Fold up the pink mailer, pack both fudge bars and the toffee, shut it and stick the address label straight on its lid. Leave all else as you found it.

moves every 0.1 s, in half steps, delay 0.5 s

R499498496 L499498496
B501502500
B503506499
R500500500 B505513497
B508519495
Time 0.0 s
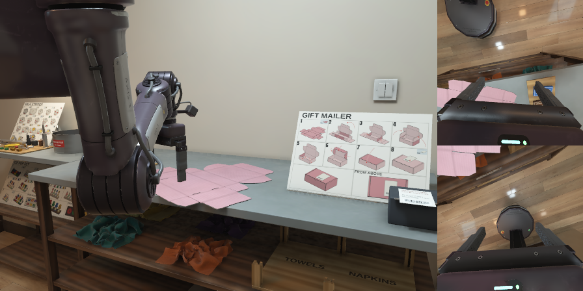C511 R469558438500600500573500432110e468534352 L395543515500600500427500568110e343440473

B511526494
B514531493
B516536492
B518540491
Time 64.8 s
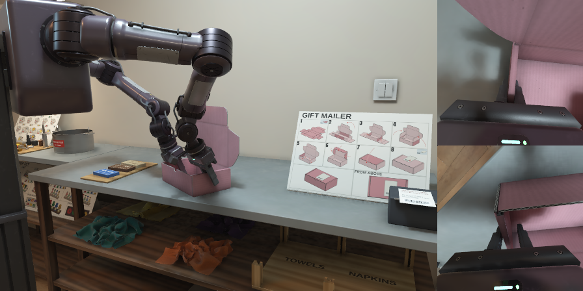C511 R494578517538589527444499583030e499479440 L465592567534591525558500418009e389488587

R530442483537540568500
R531442485537540568503
R531440490537540568500
R532442498533538569504
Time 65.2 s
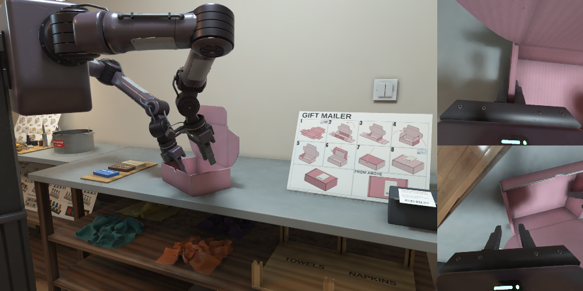C511 R495564512520591536460474588037e498474416 L465592567535591525558500418009e389488587

R528448516519530575500
R525454534506520580500
R523456548501516584500e534510568
R522458552501514584500
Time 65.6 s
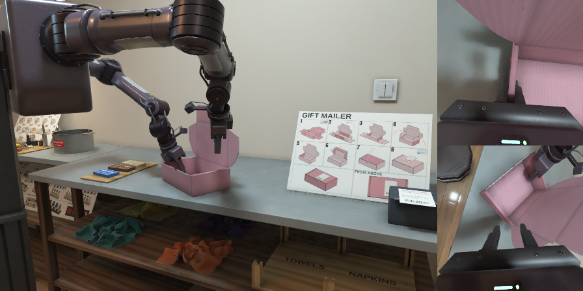C511 R503549509486577563518440578043e490476396 L465592567535590525557500418009e388488587

R519456555501514584500
R510460556502514578497
R484472569502510550500
R459488577
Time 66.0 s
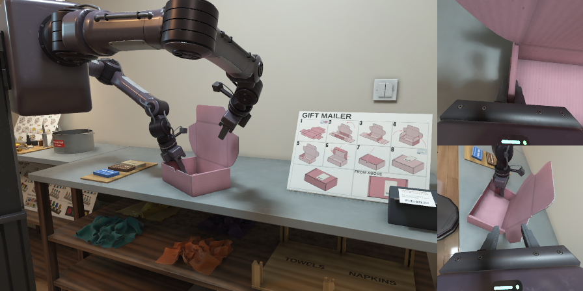C511 R508539514463558573559454566047e493478402 L465592567535590525557500418009e389488587

R466496551
R487500516500500500500
R499500498
hold
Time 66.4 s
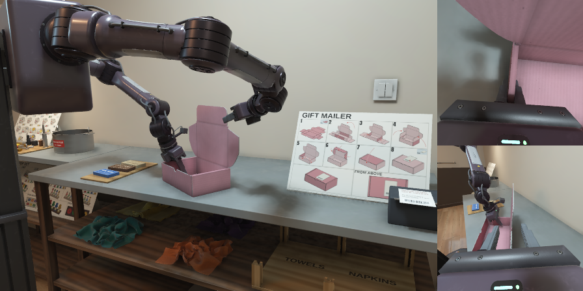C511 R511530529444527578581499558044e496487415 L465593567535591524557500418009e389488587

hold
hold
R496500495502504499460
R497500490502506499460
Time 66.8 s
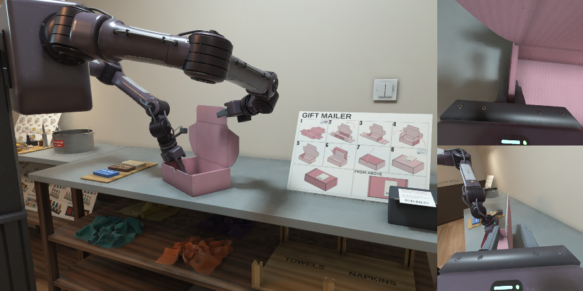C511 R507529535444526578581501558044e497489418 L465592567535590525557500418009e389488587

R497500490505506493460
R493500495509502485500
R489502493517500473500
R485504491528500459467
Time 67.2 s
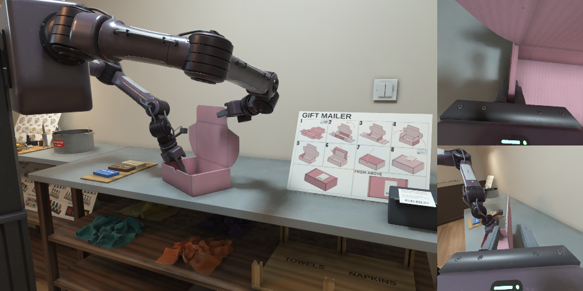C511 R506529535445526579582500557044e496489416 L465593567535591524557500418009e389488587

R480508488540500439500
R475514485549500424500
R477520485556500416500e484506464
R483524488559502414500e488512479
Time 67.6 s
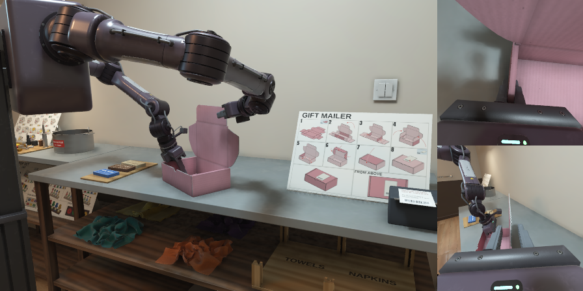C511 R505530533451526583582480554012e495490411 L465592567535591524557500418009e389488587

R488528492560502412500e491522492
R491532495557502415500e496528508
R496528498549502427500e499534521
R498522501534502447526
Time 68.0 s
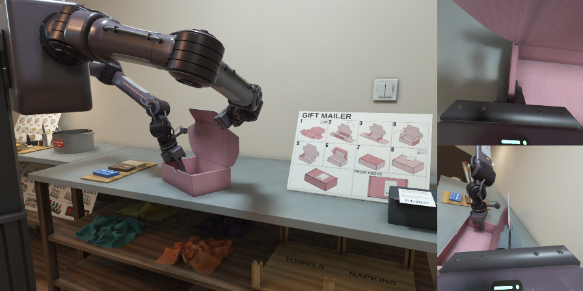C511 R500533530461519590558429540002e491490401 L465593567534591525558500418009e389488587

R500504503505502491500
R500486503478502533500
R501476504460500558500
R504474505452500570500
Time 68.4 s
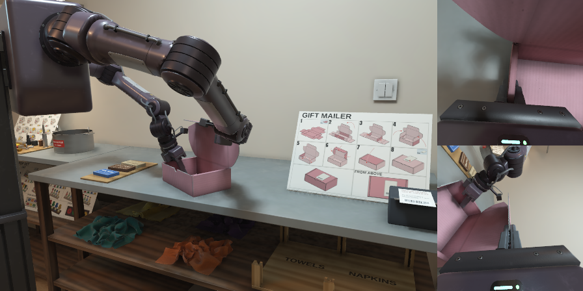C511 R498539528468500595503400501002e489496401 L465593567534591525558500418009e389488587

R508474506452500570500
R515478503456500564521
R537484475467500548500
R558494448472502536518
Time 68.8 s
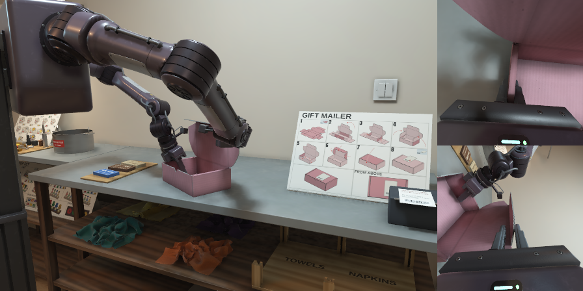C511 R498537528467505594518402512028e489494400 L465592567535591525558500418009e389488587

R575510462458506534500
R583524494439510536504e539470567
R587532515431512538500e547462606
R582534518431512536500e544454634
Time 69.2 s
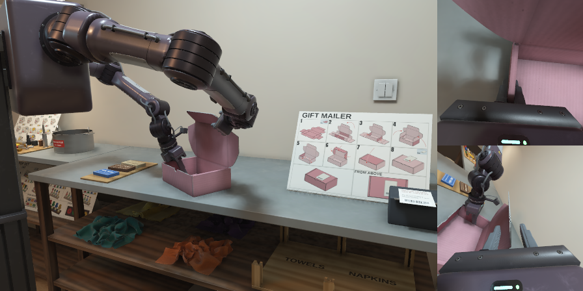C511 R503533527462519591559430539049e490490399 L465592567534591525558500418009e389488587

R559546516443510525500e530464633
R534562513456508513500e511486615
R504586512470504501500e504510581
R486602514481500492500
